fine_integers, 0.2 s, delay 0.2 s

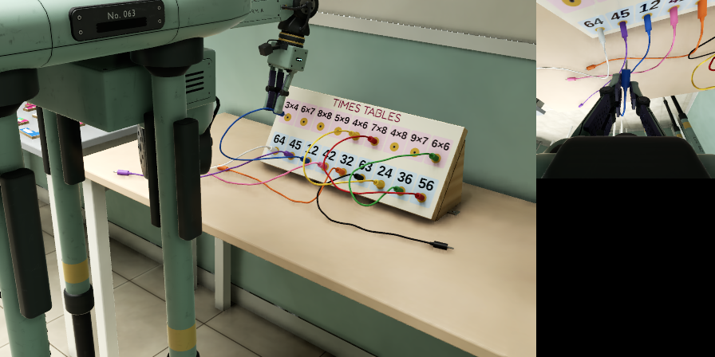R 714 169 200, -26 4 -96, -22 -97 2, 13. Base. Camera -420 -721 636, 71 57 -40, 64 -77 3
71359,16949,19981,-30811,3504,4141,1282,0,0,0

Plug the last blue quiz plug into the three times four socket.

77655,21430,17759,-30983,8,5182,0,1,-1,0
